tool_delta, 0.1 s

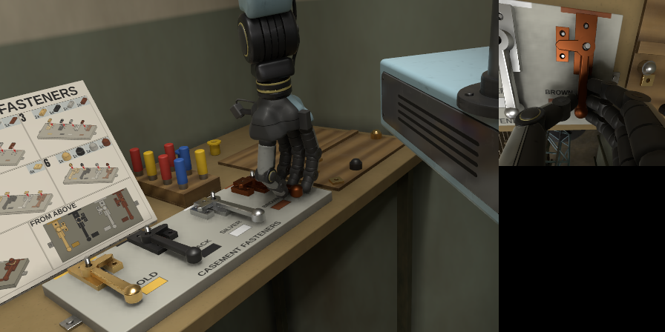R 31 356 829, 4 99 10, 64 -10 76, 10, tips 0 -18 175, 30 16 177, 0 16 178, -30 17 177. Base. Camera 401, -4 35 93, 99 11 0

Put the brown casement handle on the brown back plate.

R500501500500500500490m500500500r500500500 B500500500
